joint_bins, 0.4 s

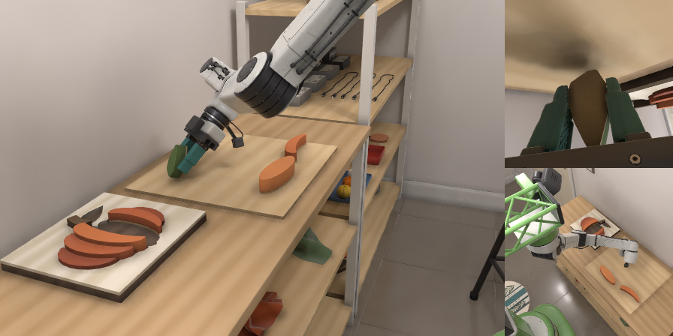R joints -41 41 90 85 4 -100 -105, 828 27 49, 35 64 -68, -88 48 0, 35. Torso joints 536. Base. Camera 106 981 540, 44 -81 -39, -88 -47 -2

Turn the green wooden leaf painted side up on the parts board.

128 127 131 127 132 130 127 89 128 128 128 128
